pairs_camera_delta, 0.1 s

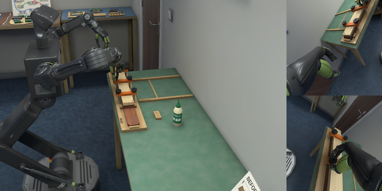R -170 -106 1866, 0 88 48, 10 -48 87, 24, tips 13 27 124, 24 66 125, 6 67 124, -10 42 57, -22 41 52. L -293 -352 2213, 0 87 49, -92 -20 35, 37, tips 15 -21 124, 23 -73 125, 6 -73 125, -10 -40 66, -22 -39 60. Base. Camera 916, 0 -87 -48

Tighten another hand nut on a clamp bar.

R: position x=+0 y=-1 z=+0 rotation rx=+0.1 ry=+13.4 rz=+7.1 grip=-15 thumb thumb_x=+5 thumb_y=+14 thumb_z=-4 index index_x=-2 index_y=-7 index_z=-2 middle middle_x=+0 middle_y=-6 middle_z=-2 ring ring_x=+0 ring_y=+0 ring_z=+0 little little_x=+0 little_y=+0 little_z=+0 | L: position x=+0 y=+0 z=+0 rotation rx=+0.1 ry=+0.0 rz=-0.1 grip=-1 thumb thumb_x=+0 thumb_y=+0 thumb_z=+0 index index_x=+0 index_y=+0 index_z=+0 middle middle_x=+0 middle_y=+0 middle_z=+0 ring ring_x=+0 ring_y=+0 ring_z=+0 little little_x=+0 little_y=+0 little_z=+0 | base forward=+0 left=+0 turn_left=+0.0
